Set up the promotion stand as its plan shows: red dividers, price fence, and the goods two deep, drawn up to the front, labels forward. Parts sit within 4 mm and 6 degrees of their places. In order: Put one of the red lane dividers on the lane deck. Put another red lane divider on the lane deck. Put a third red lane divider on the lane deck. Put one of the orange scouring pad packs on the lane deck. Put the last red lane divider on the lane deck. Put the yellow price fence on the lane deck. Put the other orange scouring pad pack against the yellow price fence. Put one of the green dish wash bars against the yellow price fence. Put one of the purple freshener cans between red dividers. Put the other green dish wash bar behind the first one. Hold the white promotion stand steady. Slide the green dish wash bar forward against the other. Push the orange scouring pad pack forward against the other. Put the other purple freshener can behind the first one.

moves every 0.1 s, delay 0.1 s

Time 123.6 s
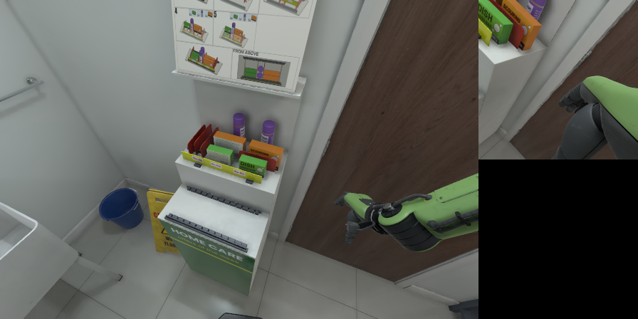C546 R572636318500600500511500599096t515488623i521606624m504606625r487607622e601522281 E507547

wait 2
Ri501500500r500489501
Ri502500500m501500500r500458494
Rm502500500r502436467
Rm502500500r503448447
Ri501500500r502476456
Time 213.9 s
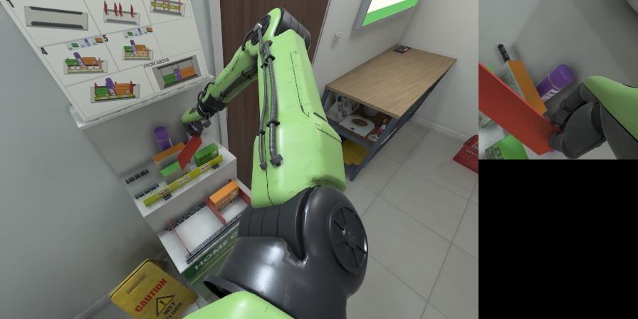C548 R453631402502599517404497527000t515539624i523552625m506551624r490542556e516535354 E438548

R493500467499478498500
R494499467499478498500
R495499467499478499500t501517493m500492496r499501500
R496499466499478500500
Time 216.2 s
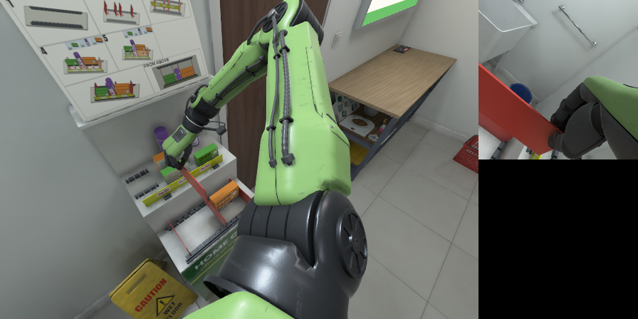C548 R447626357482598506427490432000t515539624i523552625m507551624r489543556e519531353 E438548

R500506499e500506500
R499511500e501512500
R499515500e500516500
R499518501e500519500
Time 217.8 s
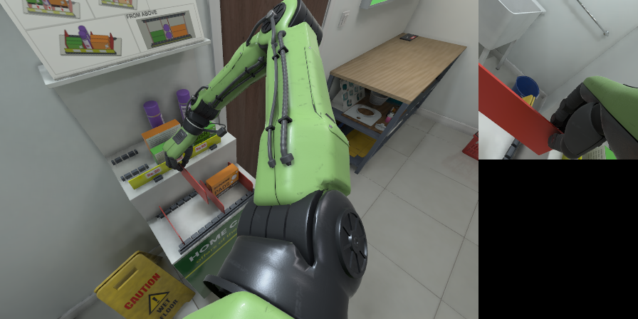C548 R448627357483598507427492432000t515539624i523552625m507551624r489543556e519531353 E438548

R498523500e501522500
R499522501e501522500
R499523501e501522500
R499523500e501522500
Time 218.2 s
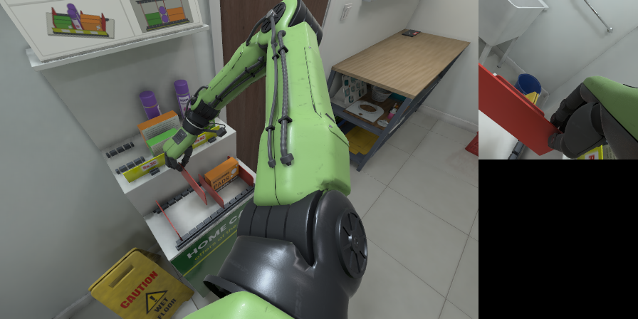C548 R448627357483598506427491432000t515539624i524552625m506551624r489543556e519532353 E438548

R498523500e501522500
R498523500e501522500
R499524500e501522500
R499524500e501523500
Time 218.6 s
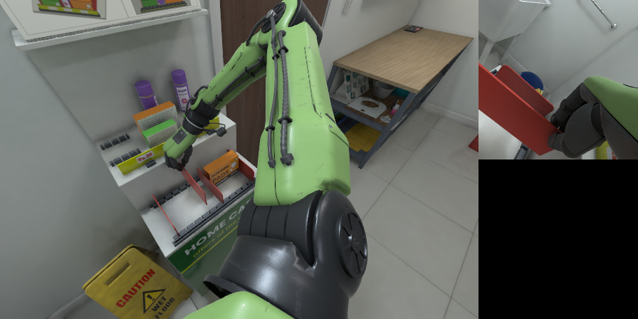C548 R448627357483598507427492432000t515539624i524552625m506551624r489543556e519532353 E438548

R499523500e501522500
R498521500e500521500
R498517500e500520500
R499512500e501515500
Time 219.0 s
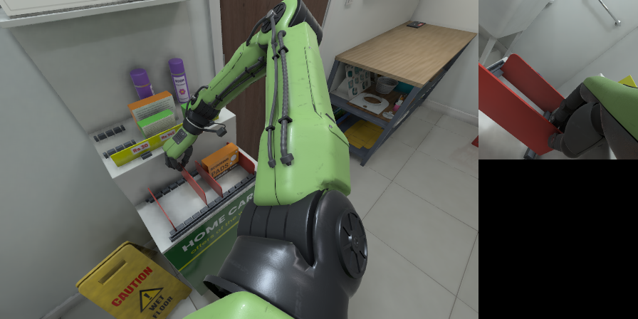C548 R448627357483598506427491432000t515539624i524552625m506551624r489543556e519531353 E438548

R500507500e501509500
hold
hold
hold
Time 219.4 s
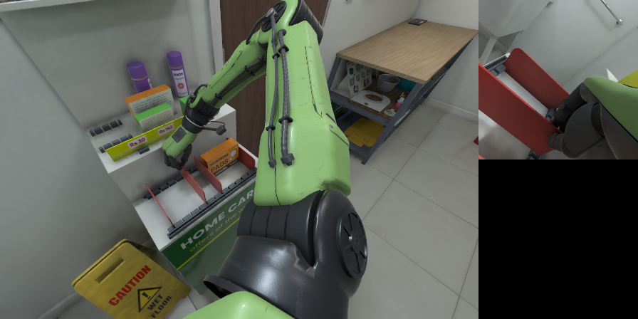C548 R447626357482598506427491432000t515539624i524552625m506551624r489543556e519531353 E438548

hold
R499499501500499498500
R499497502500499497500
R499497501500499498500
hold
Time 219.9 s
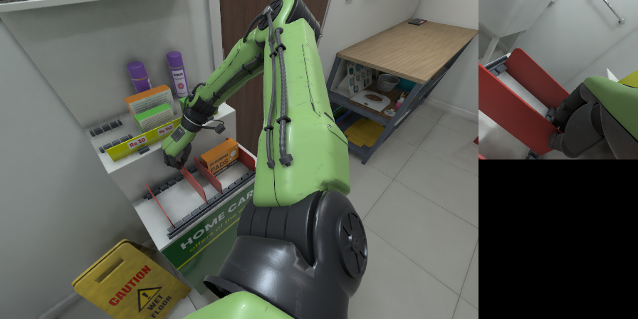C548 R447625358484599506428492431000t515539624i524552625m506551624r489543556e517530353 E438548

R500500500
hold
hold
hold
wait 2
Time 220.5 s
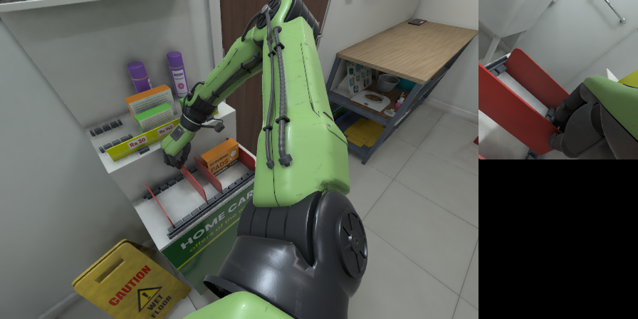C548 R447625358485599506428493431000t515539624i524552625m506551624r489543556e517529353 E438548

hold
R500502500e500503500
R500509500e500509500
R500515500e500516500
R500517500e500517500
R499512500e500513500
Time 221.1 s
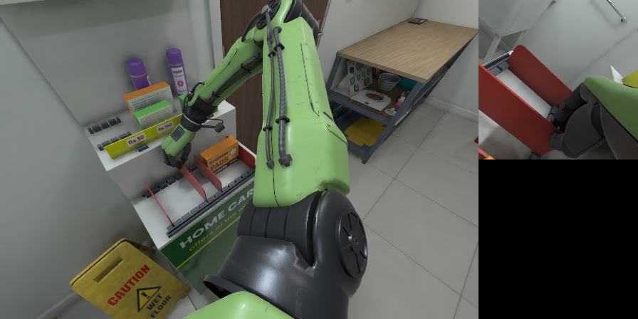C548 R447625358485599506428493431000t515539624i524552625m506551624r489543556e517530353 E438548

hold
hold
R501501500
Rt501517493i498491496m499492496
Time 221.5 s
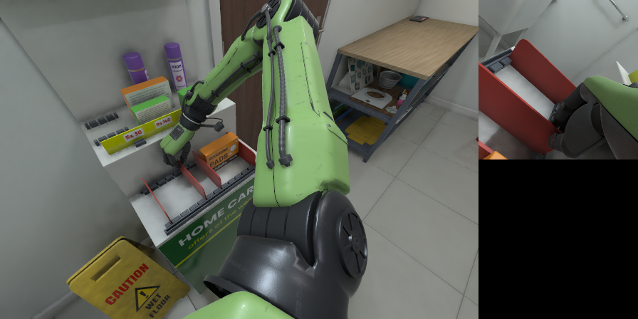C548 R447624358485599506428493431000t515539624i524552625m506551624r489543556e517529353 E438548

hold
Rt501511496i498494498m499495498
Rt500503499i499499499m500499499
Rt500499500i500501500m500501500
Rt500498500i500503500m500502500
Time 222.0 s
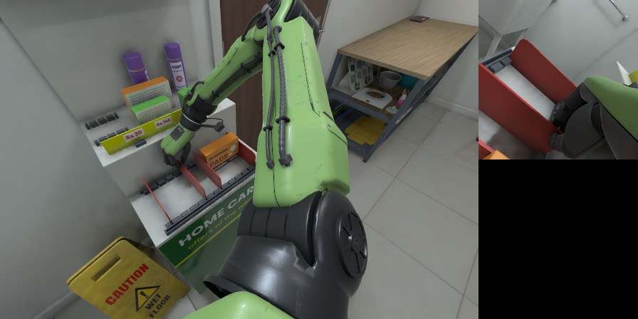C548 R447625358485599505428493431000t515538624i523553625m506552624r489543556e517529353 E438548

Rt500497500i500504500m500503500
Rt500495500i500507500m500507500r500500501
Rt500492500i500509500m500509500r500498505
Rt500495500r500499505
